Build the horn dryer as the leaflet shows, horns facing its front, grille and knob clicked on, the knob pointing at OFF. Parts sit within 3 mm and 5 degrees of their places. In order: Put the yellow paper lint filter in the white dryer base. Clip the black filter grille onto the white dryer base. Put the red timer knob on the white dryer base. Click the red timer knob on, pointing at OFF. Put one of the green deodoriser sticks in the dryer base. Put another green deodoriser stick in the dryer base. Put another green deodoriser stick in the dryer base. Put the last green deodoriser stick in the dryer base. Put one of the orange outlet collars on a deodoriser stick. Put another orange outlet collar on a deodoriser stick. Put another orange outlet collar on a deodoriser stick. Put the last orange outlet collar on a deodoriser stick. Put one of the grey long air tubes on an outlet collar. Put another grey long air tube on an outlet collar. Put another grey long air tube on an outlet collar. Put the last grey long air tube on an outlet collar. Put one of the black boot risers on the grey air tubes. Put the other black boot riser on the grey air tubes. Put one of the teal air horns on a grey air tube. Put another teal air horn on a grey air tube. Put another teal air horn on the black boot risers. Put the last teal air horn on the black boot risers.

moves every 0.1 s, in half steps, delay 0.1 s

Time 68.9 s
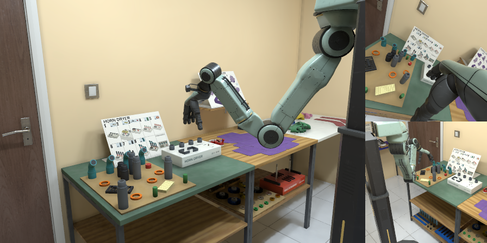C511 R510565554500600500459500591115t519487648i527625649m505626650r484626645e586569518

hold
Rm500498500
Ri497500500m500477498r500488501
Ri495500500m501448482r500451492
Ri493500499m502435455r502430465
Rm502453449r503439438
Rm502479463r504471444
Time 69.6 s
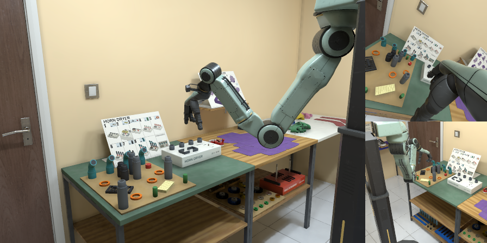C511 R510565554500600500459500591086t519487648i521622649m506563619r484564625e586569518

Rm501495486
Rm501498492
Rm500500494
R500504500
R500518500e500518500
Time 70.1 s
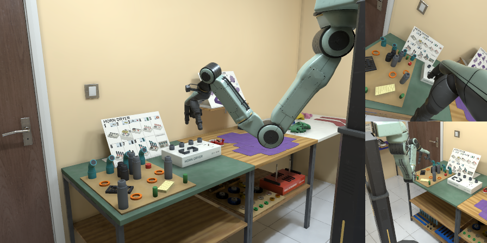C511 R510565554500600500459500591080t520487647i520621650m508552590r487548580e586569518

R500534500e498536501
R500546500e500544500
R500550500e507546499
R500548500e507544499
R500538500e500540500
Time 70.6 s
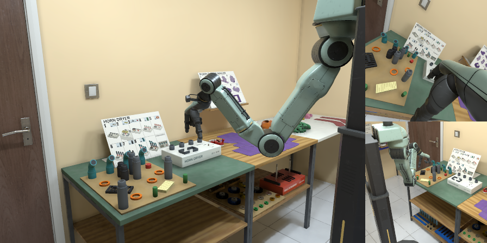C511 R510577554500600500459500591081t520487647i520621650m508553589r487548580e587580518

R500536500e498540501
R500540500e500540500
R500536500e497538500
R501520502e491530502
hold
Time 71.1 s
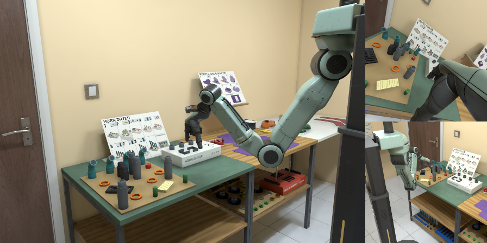C511 R510587554500600500459500591081t520487647i520621650m508553589r487548580e587589518

R500500500
hold
hold
hold
B500500501
B500500505
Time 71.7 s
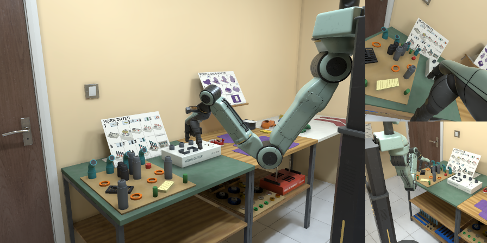C511 R510587554500600500459500591081t520487647i520621650m508553589r487548580e586591518

B500500510
B500500516
B500500522
R500500497 B500500528
B500500533
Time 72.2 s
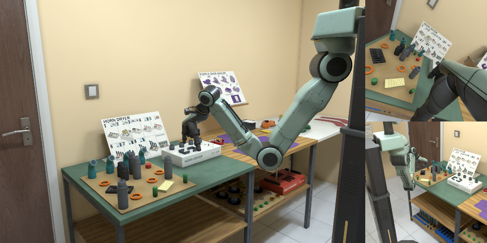C511 R506587544500600500452500588081t520487647i520621650m508553589r487548580e584591513

B500500538
B500500542
B500500546
B500500551
B500500555
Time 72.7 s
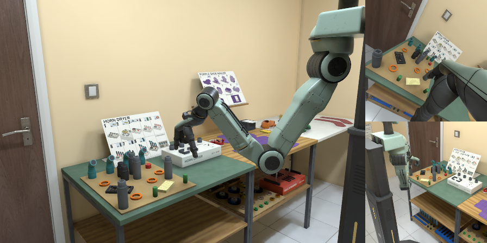C511 R500587523500600500440500580081t520487647i520621650m508553589r487548580e582591505

B500500557
B500500560
B500500563
R499500498 B500500565
B500500566
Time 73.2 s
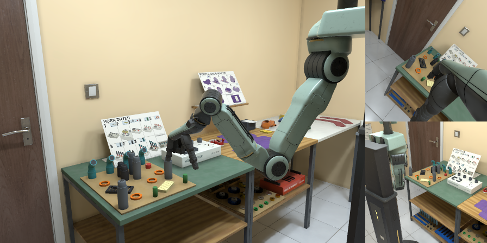C511 R496587488500600500423500564081t520487647i520621650m508553589r487548580e580591491

R502500499 B500500568
B500500568
B500500568
B500500568
B500500567
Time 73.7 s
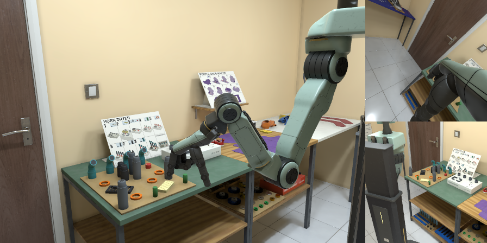C511 R504587445500600500408500539081t520487647i520621650m508553589r487548580e584591470

B500500565
B500500563
B500500561
B500500558
B500500556
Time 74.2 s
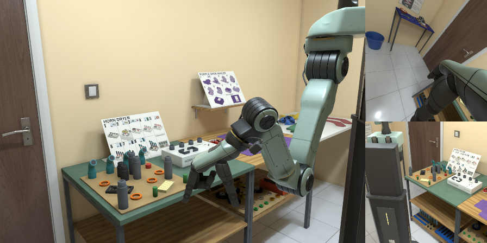C511 R519587412500600500401500515081t520487647i520621650m508553589r487548580e591591456

B500500552
R498498501 B500500548
B500500543
B500500539
B500500534
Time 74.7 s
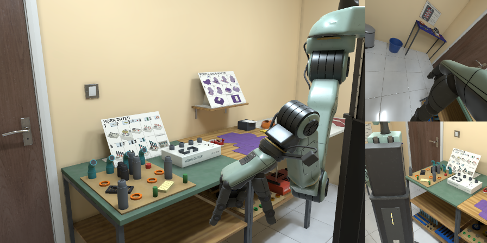C511 R535587390500600500400500497081t520487647i520621650m508553589r487548580e598591446

B500500529
R500500503 B500500524
B500500518
R498500501 B500500512
B500500506
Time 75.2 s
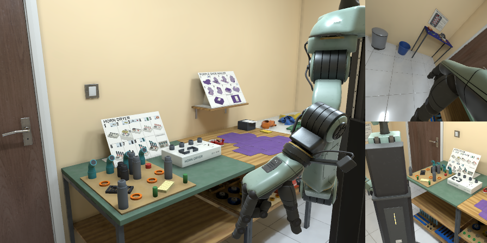C511 R544587382500600500401500489081t520487647i520621650m508553589r487548580e601591443

B502500502
B509500500
B520500500
B531500500
B540500499
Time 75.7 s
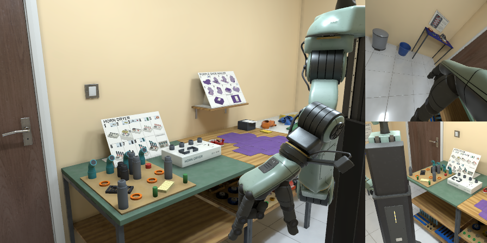C511 R539586381499600500401499488081t520487647i520621650m508553589r487548580e597591442

B547500499
B552500500
B555500500
B556500500
B555500500
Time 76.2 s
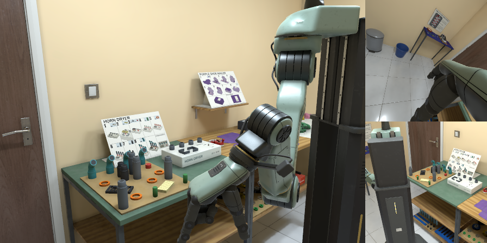C511 R507587377500600500401500489081t520487647i520621650m508553589r487548580e565591438

B551500500
R501500502 B545500500
B538500500
B529500500
R503498500 B518500500
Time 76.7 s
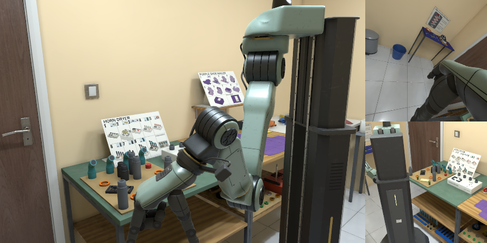C511 R483587375500600500401500488081t520487647i520621650m508553589r487548580e541591436

B507500499
B500500495
B499500487
B500500478
R494502502 B500500469
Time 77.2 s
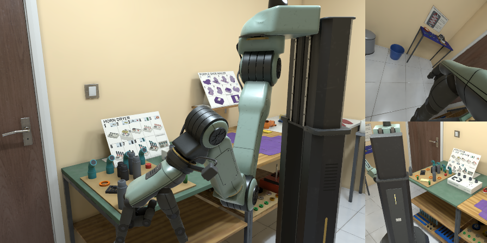C511 R479586378499600500400499492081t520487647i520621650m508553589r487548580e538591437

B500500461
B500500455
B500500449
B500500444
R498500501 B500500440
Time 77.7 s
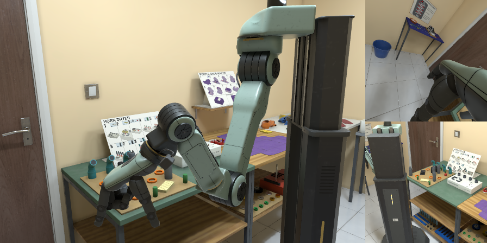C511 R463587397500600500400500508081t520487647i520621650m508553589r487548580e532591444

B500500437
B500500436
B500500437
B500500438
B500500441
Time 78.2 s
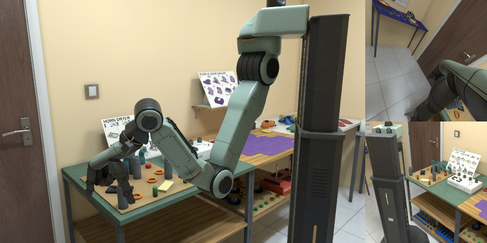C511 R445587429500600500405500532081t520487647i520621650m508553589r487548580e524591458

B500500445
B500500450
B500500456
B500500464
B500500472
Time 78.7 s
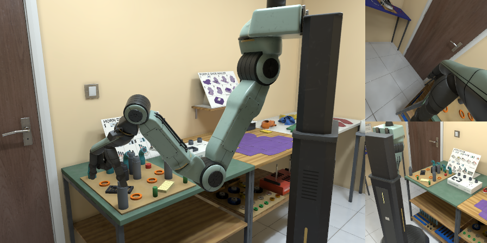C511 R437587457500600500413500550081t520487647i520621650m508553589r487548580e520591470

B500500480
R500500497 B500500489
hold
hold
hold
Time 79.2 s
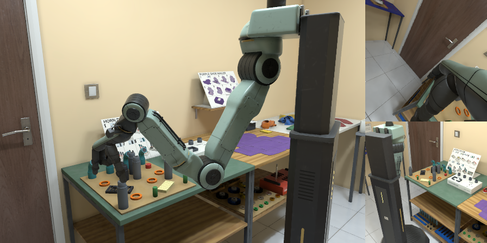C511 R436587464500600500416500554081t520487647i520621650m508553589r487548580e519591475

R506500510498500501500t500503501i500498500 B500500500
R513502523497502503500t500506501i500494500
R523504544495506504500t500509501i500492500
R531504563494508505500t500511500i500493499
R542504578492508507500t500511500i500493499
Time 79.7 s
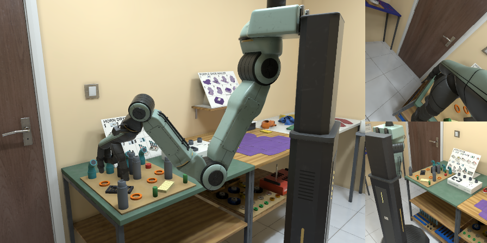C511 R440587473496600497418499557066t520497649i520611650m508553589r487548580e524595480

R548502588490510506500t500511500i500492500
R551502591490510506500t500510500i500490500
R551504591491510508500t500511500i500489500
R549506592491510508500t500511500i500490500
R549506592491512505500t500509500i500496500
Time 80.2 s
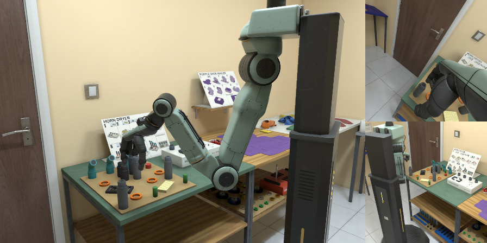C511 R452588495489599488423499564045t520511649i520598650m508553589r487548580e535600490

R548506588492512507500t500503500i500497500
R547506587492510507500t500502500
R546504582492510507500t500503500i500493500r500500499
R543504579492510507500t499500500i499500500
R540506579492508507500t500502500i500498500
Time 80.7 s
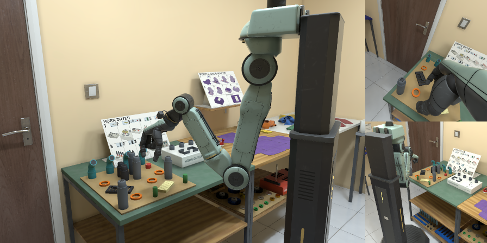C511 R466590522480596480430500572034t519519649i520591650m508553589r487548580e552604499

R540506579492508507500t500499500i500503500
R540506576494510505500i500502500
R542504575494510505500
R542504575492510507500
R543504577492510507500
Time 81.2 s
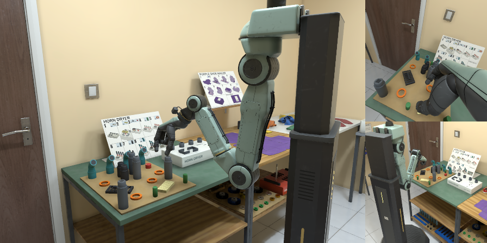C511 R477591543471592474436502577036t519518649i520594650m508553589r487548579e559605501

R543504577494510505500
R544504581492510507500
R545506585492510507500t500501500
R543506579492510507500
R537504566493508504500
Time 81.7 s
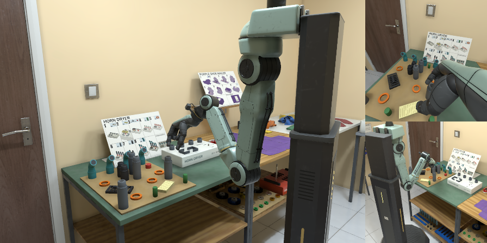C511 R488592563463588470443504582036t519518649i520594650m508553589r487548579e560604506

R525506547497506503500
R512514526498504501500
R505518509
R501516502
R500512500
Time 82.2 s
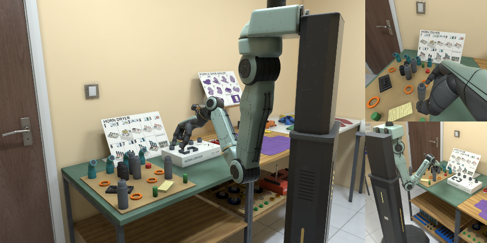C511 R493595572460586468446506584035t519519649i520594650m508553589r487548579e561604509

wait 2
R500500500
hold
R497504497502498499500
R492510491503492497500
R487520482506484498500
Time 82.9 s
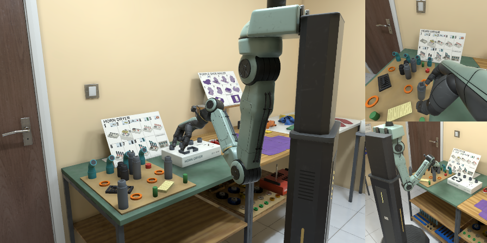C511 R493597572461587468444506583035t519519649i520594650m508553589r487548579e561604508

R480530475510478496500
R474536467513474494500
R472538466515472492500
R474538467513470494500
R475538466512470492500
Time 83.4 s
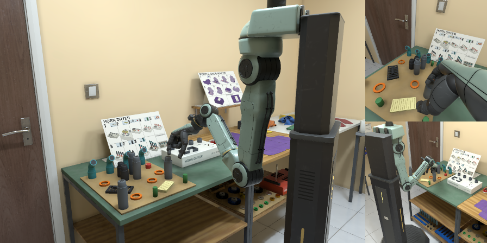C511 R487606564474592471427501568035t519519649i520594650m508553589r487548579e562605503

R474538464512470492500
R472538466513472494500
R474540467513472494500
R475540466512470495500
R479542470510476496500
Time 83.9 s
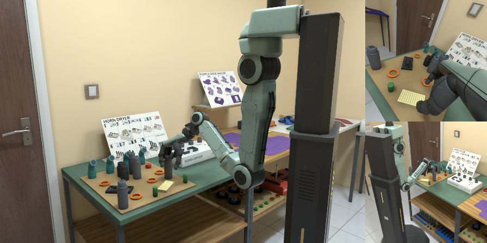C511 R481616556487596476412500547035t519519649i520594650m508553589r487548579e562605500

R486548481507484496500
R494548490504492499500
R497540497
R500530500
R500522500
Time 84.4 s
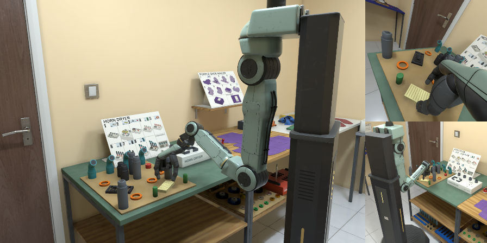C511 R478629551493598481406500534035t519519649i520594650m508553589r487548579e565605497

R500514500500500500500
hold
hold
hold
R500504500
R500512500
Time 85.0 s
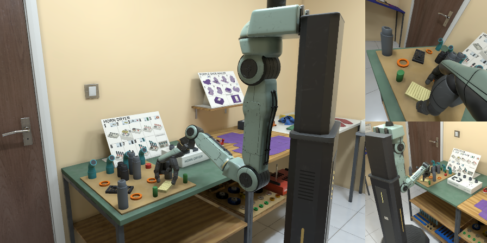C511 R478632551493598481406500534035t519519649i520594650m508553589r487548579e566605496

R500520500
R501524502t500502500i500498500
R501520502t500505500i500495500
R500514500500498500500t500508500i500491500
R500508500t500504500i500495500
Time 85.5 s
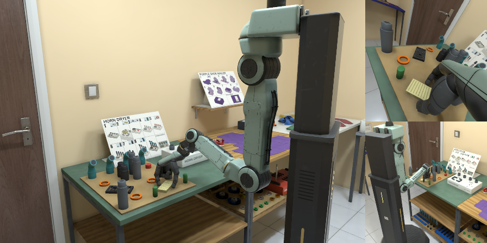C511 R478637551493598480406500534033t520521649i520592650m508553589r487548579e566605495

Rt500505500i500495500
Ri500496500
Rt499505500
Rt499506500
Rt499507500
R500506500t499508499
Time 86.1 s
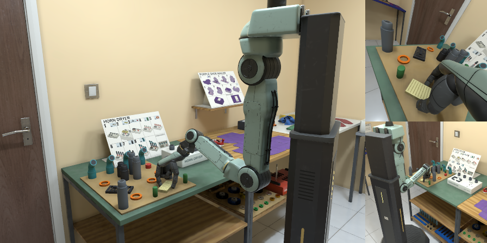C511 R478637551494598480406501533028t520522649i520585650m508553589r487548579e566605495

R499498498t499507499i500494499
R499488498t500514497i501487497m500500497r500501497
R500470500t502517496i503480495m500500496r500500496
R500454500t501511498i502487497
R498434501t501509499i501490498m500500496r500500497
